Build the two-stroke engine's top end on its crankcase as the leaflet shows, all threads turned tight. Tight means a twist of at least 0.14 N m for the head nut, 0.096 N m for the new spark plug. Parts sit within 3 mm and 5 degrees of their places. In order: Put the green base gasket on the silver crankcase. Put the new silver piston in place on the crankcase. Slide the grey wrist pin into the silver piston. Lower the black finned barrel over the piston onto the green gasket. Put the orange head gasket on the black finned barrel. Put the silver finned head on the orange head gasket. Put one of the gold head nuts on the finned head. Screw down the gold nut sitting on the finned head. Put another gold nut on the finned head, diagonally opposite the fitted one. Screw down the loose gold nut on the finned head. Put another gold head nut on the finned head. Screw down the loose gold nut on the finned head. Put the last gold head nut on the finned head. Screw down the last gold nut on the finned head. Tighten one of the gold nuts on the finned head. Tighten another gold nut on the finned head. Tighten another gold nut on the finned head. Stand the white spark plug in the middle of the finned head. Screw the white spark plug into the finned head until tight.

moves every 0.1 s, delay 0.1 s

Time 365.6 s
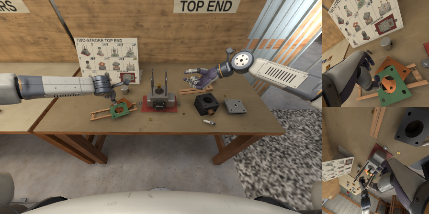C551 R529585367402501521504599511016t515525625i515568625m506543574r490540566l479539560e623556286 L431627366499600501543501410021t516478606i517428607m506457574r490459566l478461560e383545294 E500550

R497503500494503502500
hold
hold
R500500500500500500500
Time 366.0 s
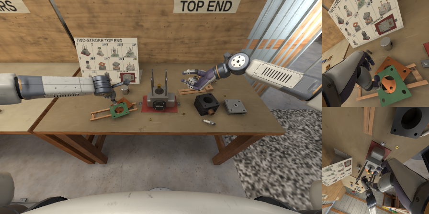C551 R528586367403500526500600500016t515525625i515568625m506543574r490540566l479539560e623556287 L431627366499600501543501410021t516478606i517428607m506457574r490459566l478461560e383545294 E500550

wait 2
L500507500
L500515500
L501524499
L501528499e504511505
L501524499e506509506
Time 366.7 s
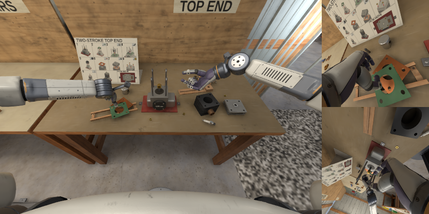C551 R528586367403500526500600500016t515525625i515568625m506543574r490540566l479539560e622556287 L431634366499600501543501410021t516478606i517428607m506457574r490459566l478461560e384550296 E500550

L500516500
L500507500
L500502500
hold
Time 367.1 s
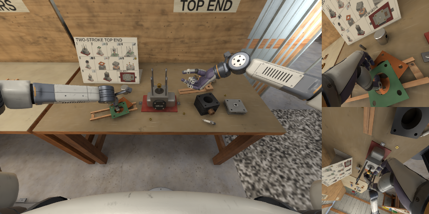C551 R528586367403500526500600500016t515525625i515568625m506543574r490540566l479539560e622556287 L432639365499600501543501410021t516478606i517428607m506457574r490459566l478461560e385551297 E500550

hold
hold
L500501500
L500502499t501495500i501505500
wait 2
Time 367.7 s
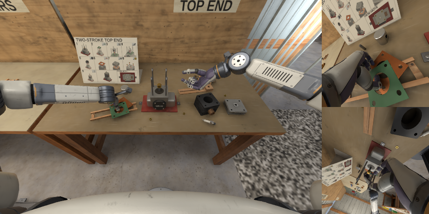C551 R528586367403500526500600500016t515525625i515568625m506543574r490540566l479539560e622556287 L432639365499600501543501410018t517477606i517431607m506457574r490459566l478461560e385551297 E500550

Li500504500
Lt500498500i499499500
hold
Lt501497500
Lt501497501
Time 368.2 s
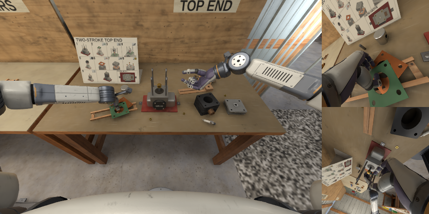C551 R528586367403500526500600500016t515525625i515568625m506543574r490540566l479539560e622556288 L432639365499600501543501410013t517472606i517432607m506457574r490459566l478461560e385551297 E500550

Lt500497501
Lt500497501
hold
Lt500498500
Lt500502500
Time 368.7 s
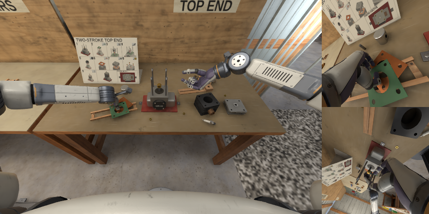C551 R528586367403500526500600500016t515525625i515568625m506543574r490540566l479539560e622556288 L432639365499600501543501410009t518468606i517432607m506457574r490459566l478461560e385551297 E500550

Lt500499499i500504499m500500499r500500499l501500499
Lt500495498i501507498m500500497r500500497l501500497
Lt501492497i502510497
Lt501492497m500500497r500500497l501500497
Lm500500497r500500497l501500497
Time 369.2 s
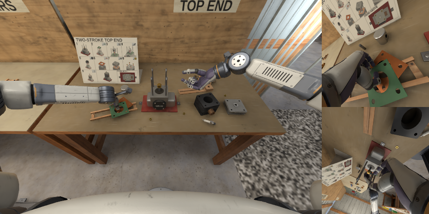C551 R528586367403500526500600500016t515525625i515568625m506543574r490540566l479539560e622556287 L432639365499600501543501410007t518468606i518434607m506457572r490460563l479461557e385551297 E500550

Li501509496m500500497
Lt501491496m500500497r500500497l500500498
Lm500500497l500500498
Lm500500497r500499497l500500498
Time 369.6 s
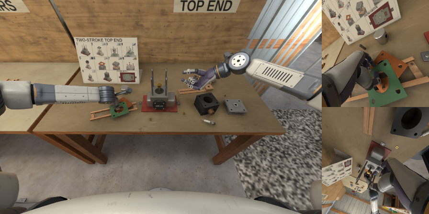C551 R528586367403500526500600500016t515525625i515568625m506543574r490540566l479539560e622556287 L432639365499600501543501410007t518468606i517434607m506457568r490460560l479461554e385551297 E500550

L500500500
L500497500m500500497r500499498l500499499
L500493501
L500488501
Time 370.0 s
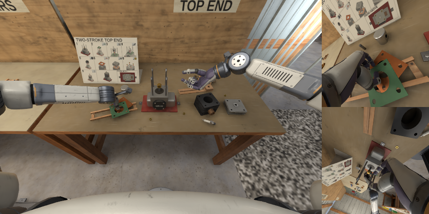C551 R528586367403500526500600500016t515525625i515568625m506543574r490540566l479539560e623556287 L432639365499600501543501410007t518468606i518435607m506457564r490459557l479460552e385550296 E500550

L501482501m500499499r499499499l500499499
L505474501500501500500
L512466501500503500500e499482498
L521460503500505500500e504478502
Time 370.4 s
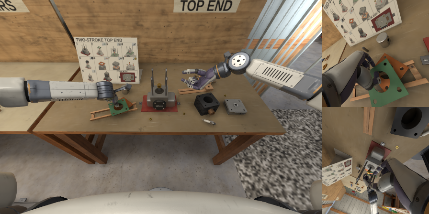C551 R528586367403500526500600500016t515525625i515568625m506543574r490540566l479539560e623556287 L432632365499600501543501410008t518468606i518435607m506456563r490458557l478459551e384548295 E500550

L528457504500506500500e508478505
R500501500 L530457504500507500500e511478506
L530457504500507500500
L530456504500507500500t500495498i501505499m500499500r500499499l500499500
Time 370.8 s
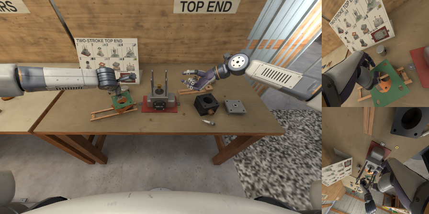C551 R528587367403500526500600500016t515525625i515568625m506543574r490540566l479539560e622556287 L444614367499600501534501406000t519461603i519442604m506456563r490458556l478459551e388538297 E500550

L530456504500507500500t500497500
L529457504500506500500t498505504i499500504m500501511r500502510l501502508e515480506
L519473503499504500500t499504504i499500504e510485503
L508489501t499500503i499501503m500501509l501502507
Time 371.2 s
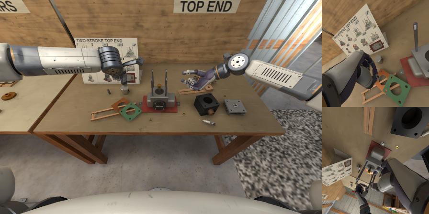C551 R528587367403500526500600500016t515525625i515568625m506543574r490540566l479539560e622556287 L456596369499600501525501403000t518460604i519444606m506457568r490459561l479460555e394530300 E500550

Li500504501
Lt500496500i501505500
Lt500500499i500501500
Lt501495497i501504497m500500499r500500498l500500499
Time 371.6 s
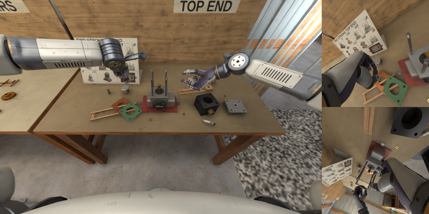C551 R528586367403500526500600500016t515525625i515568625m506543574r490540566l479539560e623556287 L457595369499600500525500403000t517459606i519446608m506457574r490460566l479461560e394530300 E500550

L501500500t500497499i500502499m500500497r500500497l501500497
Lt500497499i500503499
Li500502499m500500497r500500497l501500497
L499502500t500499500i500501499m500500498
